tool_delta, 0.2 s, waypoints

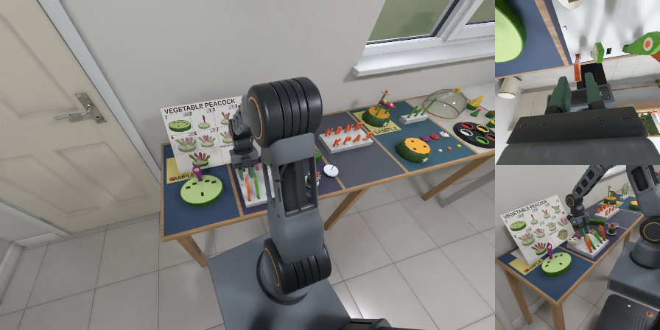R -6 595 427, 9 94 -33, 96 0 27, 26. Base. Head -24 52. Camera 1496, 0 78 62, 100 0 0

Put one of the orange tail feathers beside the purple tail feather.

R500500524 B500500500 E501500
